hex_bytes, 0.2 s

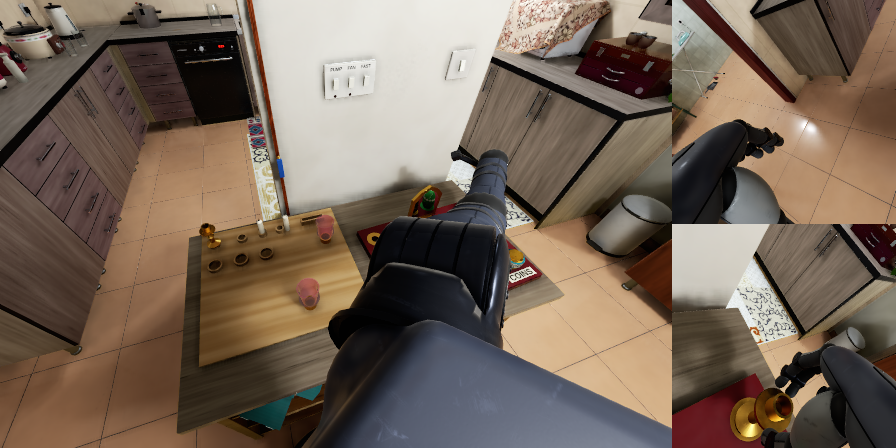R 478 619 712, 0 100 0, 62 0 78, 42, tips 15 19 124, 24 77 125, 6 74 125, -10 41 63, -21 40 56. L -469 428 -211, 0 100 0, 96 0 -29, 96, tips 15 12 123, 21 -106 124, 4 -106 125, -13 -107 122, -28 -104 102. Base. Head -61 47. Camera 725, 0 73 68, 100 0 0

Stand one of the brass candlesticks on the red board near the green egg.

80C7F871D8008008009268008008008007F28008008008008007FE80C7FB801812800800800800800800000800800800800800800800800800800800800800800800800800800800800
